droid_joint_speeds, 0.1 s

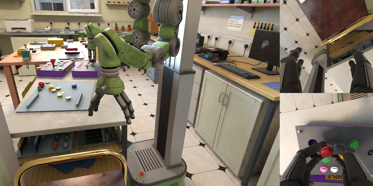R joints 52 -7 66 50 125 142 -4, 356 -545 79, 0 0 -100, 23 97 0, 0, tips 19 -8 145, 18 7 145, -18 8 145, -18 -10 145. L joints 38 -12 82 45 116 153 -140, 417 461 139, 0 0 -100, 79 -62 0, 126, tips 18 74 147, 18 -74 147, -18 -74 147, -18 74 147. Torso joints 748. Base. Camera 536 1050 494, -33 -85 -41, -94 34 3

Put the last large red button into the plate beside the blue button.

[0.01, 0.02, -0.04, -0.01, 0.03, -0.03, 0.01, 1.00, 0.000, -0.011, 0.001, 0.000, 0.015, 0.005, 0.000, 0.015, 0.005, 0.000, -0.020, 0.005, 0.00, -0.01, 0.01, 0.00, 0.00, 0.00, 0.00, 0.00, 0.000, 0.000, 0.000, 0.000, 0.000, 0.000, 0.000, 0.000, 0.000, 0.000, 0.000, 0.000, 0.000, 0.000, 0.000, 0.00]
